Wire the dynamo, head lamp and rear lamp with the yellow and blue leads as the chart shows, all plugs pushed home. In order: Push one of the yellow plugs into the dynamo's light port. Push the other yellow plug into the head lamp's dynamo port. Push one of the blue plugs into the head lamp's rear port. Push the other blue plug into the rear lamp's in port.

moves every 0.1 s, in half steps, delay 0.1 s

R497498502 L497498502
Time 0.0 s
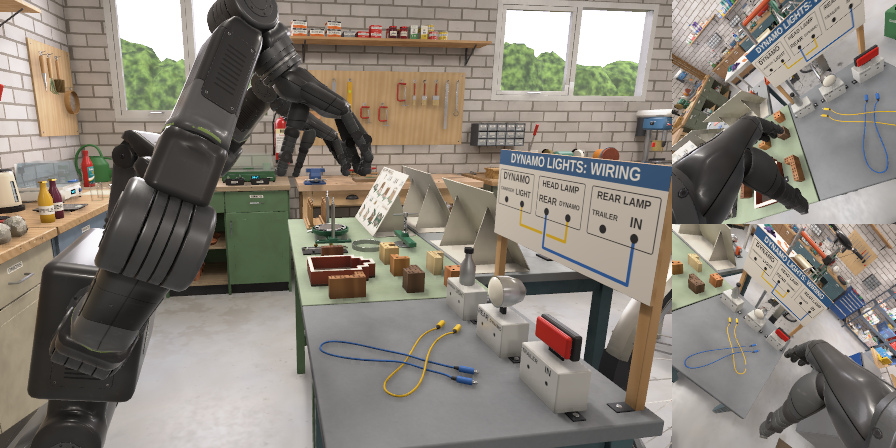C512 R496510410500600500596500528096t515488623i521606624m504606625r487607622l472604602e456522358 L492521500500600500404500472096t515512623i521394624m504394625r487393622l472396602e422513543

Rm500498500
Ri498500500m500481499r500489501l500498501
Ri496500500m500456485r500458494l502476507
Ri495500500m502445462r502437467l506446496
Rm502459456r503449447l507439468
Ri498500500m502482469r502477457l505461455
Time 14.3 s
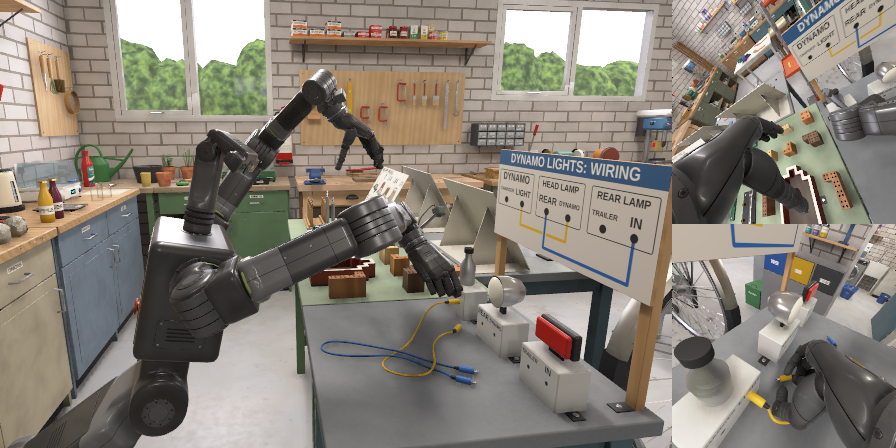C512 R568594495536592518545499411009t517530606i518564608m506543574r490540564l478539559e515539436 L515520540500600500406500465096t515512623i521394624m504394625r487393622l472396602e442512578

R486514440500434500500r500500502
R489530448500442500500
R491542463502458499500
R492544476502474499500
R494528490500488500500
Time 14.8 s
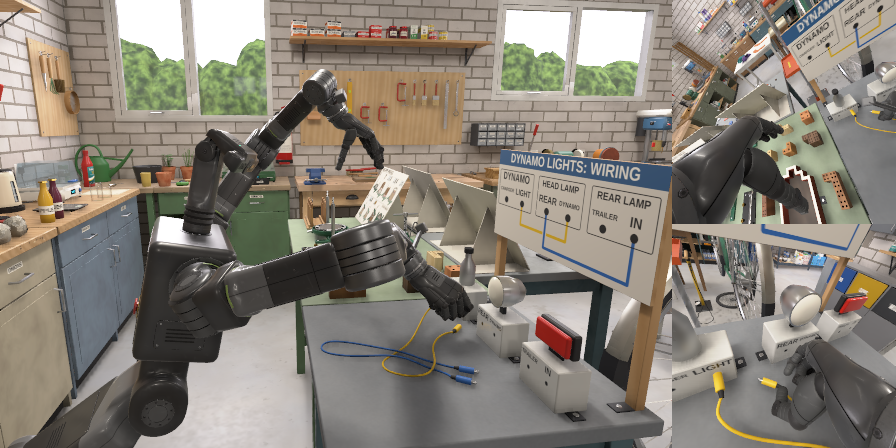C512 R565603483525591533581500441009t517530606i518564608m506543574r490540566l478539559e513544408 L516521540500600500406500465096t515512623i521394624m504394625r487393622l472396602e442512578

hold
hold
R498498501
hold
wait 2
R513508509
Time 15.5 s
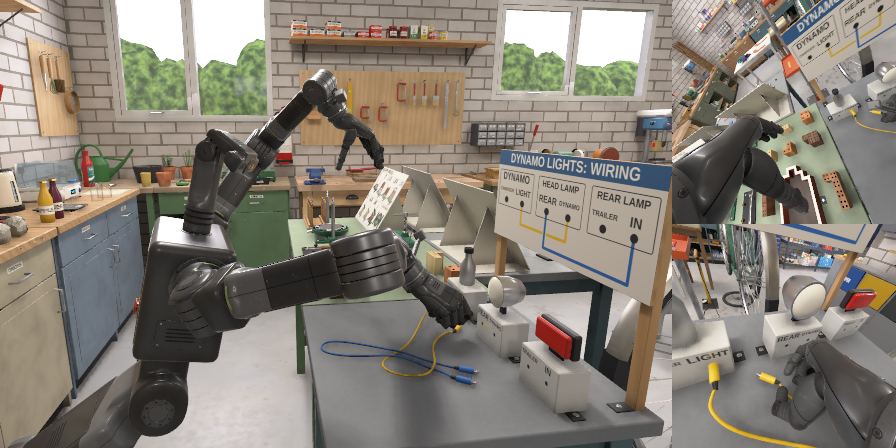C512 R565605483524591533581500442009t517530606i518564608m506543574r490540566l478539559e513545407 L516521540500600500406500465096t515512623i521394624m504394625r487393622l472396602e442512578

R525522517500502500500
R525530517
R516528511500502500500
R506524506
R498522501e505508508
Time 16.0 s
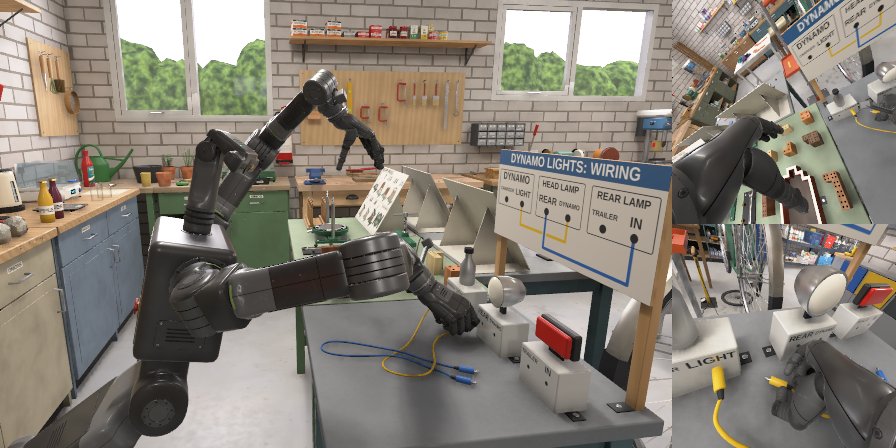C512 R570611486524591533581500441009t517530606i518564608m506543574r490540566l478539559e515548412 L516521540500600500406500465096t515512623i521394624m504394625r487393622l472396602e442512578

R497510499e502498506
Re502500506
Rt500500501
Ri500499500
hold
hold
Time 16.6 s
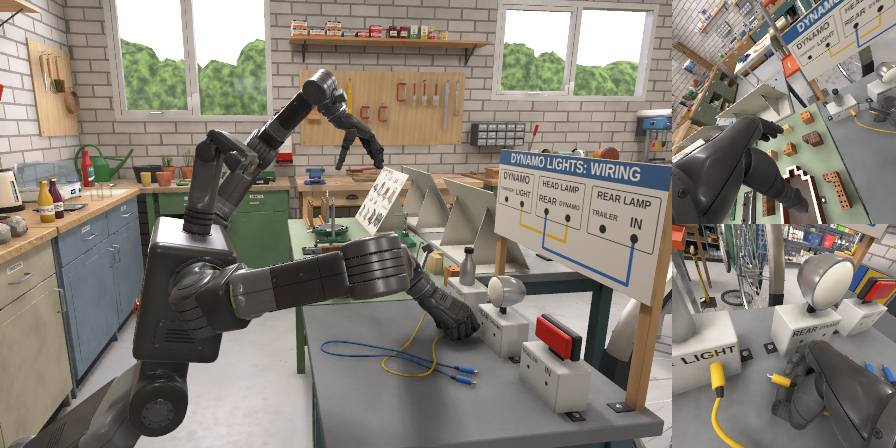C512 R571613486524591533581500441008t518531606i518563608m506543574r490540566l478539559e516549413 L515521540500600500406500465096t515512623i521394624m504394625r487393622l472396602e442513577

Rt500504500i500495500
hold
Rt500504500i501495500
Ri501495500
Rt499499500i500498500
Rt500501499i500498499
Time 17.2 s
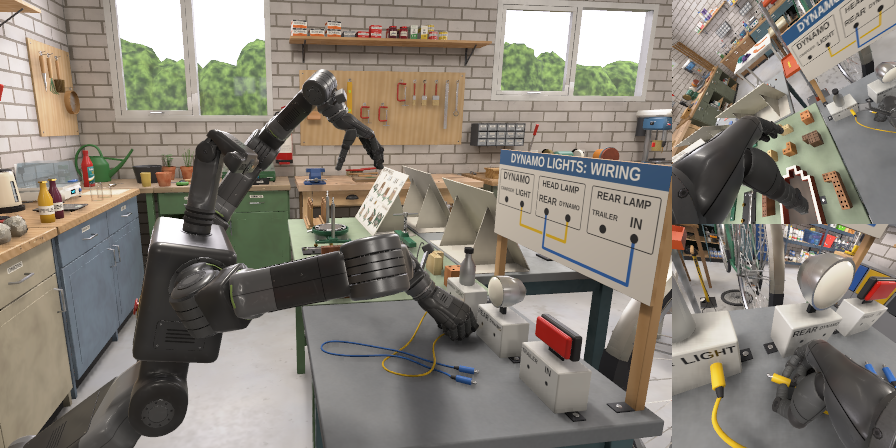C512 R571613486524591533581500441002t518534606i519558608m506543574r490540566l478539559e516549413 L515521540500600500406500465096t515512623i521394624m504394625r487393622l472396602e442513577

Rt500504497i500495497m500500497r500500497l501500497
R496502500t501508496i501493496
R496492500m500500497r500500497
R496472498t501508497i502492497m500500497r500500497l501501497
R497444495500504500500t500506498i501493498m500500497
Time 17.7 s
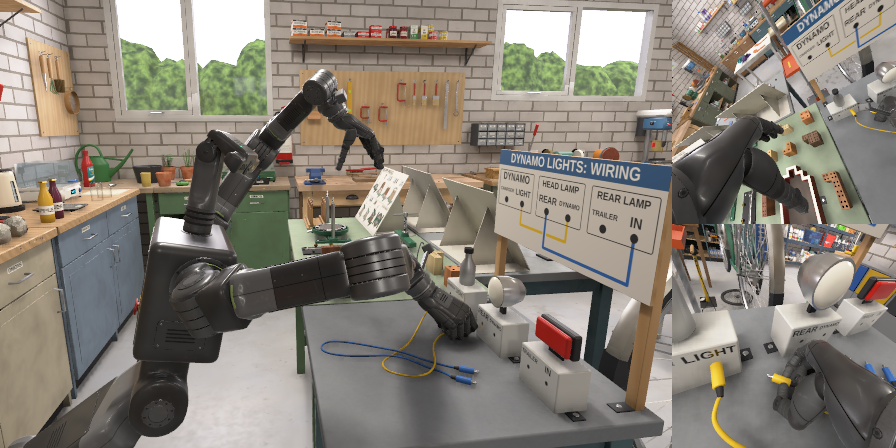C512 R571611486524591533581500441000t518535605i519557607m506544570r490540562l479539556e515548412 L516521540500600500406500465096t515512623i521394624m504394625r487393622l472396602e442513577

R497422488500510500500t500503499i500496499m500500497r500500497
R492428472500526500500t500503499i500497499m500500497r500501497l500500498
R487456449500546500500m500500497l500500498
R484482437498560501500i501496498m500500497r500501498e496482512
R482494431498568501500t501504498i501495497r500501498l500501498e501490516
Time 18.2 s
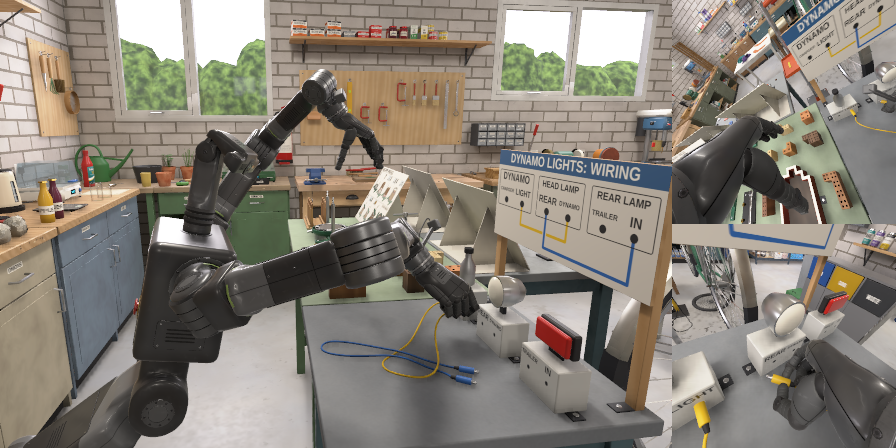C512 R569598475533591524558501419001t518535606i519557608m506544565r490541558l479540553e512541412 L515520540500600500406500465096t515512623i521394624m504394625r487393622l472396602e442513577

R482502431498568501500t501505498i501494497m500501498e503498512
R487510435498564501500t501506497i501493496r499501499e506504513
R494520449498550501500t501507497r499501499l500501499
R503534472500528500500t501508496i502492495
R505534490t500507497i501494496r500501499
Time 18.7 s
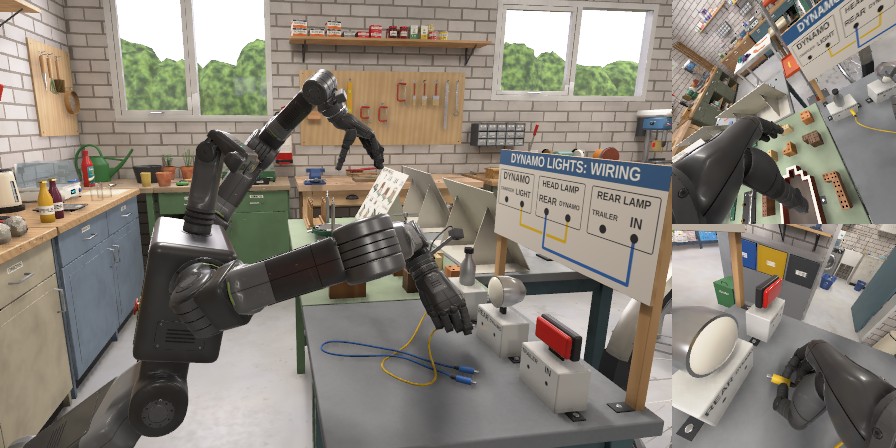C512 R567602460539592506513501401001t518535606i519556607m506545563r490542556l478542551e514543414 L515520540500600500406500465096t515512623i521394624m504394625r487393622l472396602e442513577

R502516499t500504498i500496498
R497502499t501503499i500497499
Rt501503499
Rr500500501l500500501
hold
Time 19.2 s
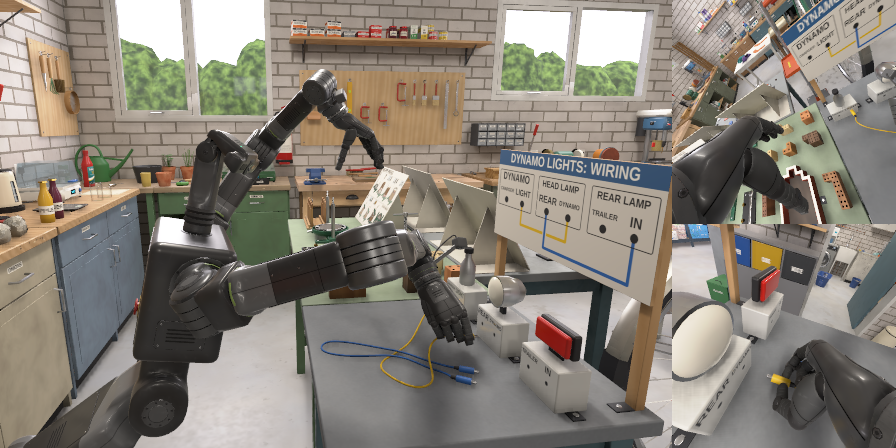C512 R568605460540592506513501401001t518534606i519557608m506545563r490543556l478542551e514544414 L515520540500600500406500465096t515512623i521394624m504394625r487393622l472396602e442512577

hold
R515496505500502500500t500506497i501494496m500500501
R529496508499506498500t501509496i502491495
R530496507
R526496507499502498500t501510495i501491495m500500499r500500499
R519498504i501490495
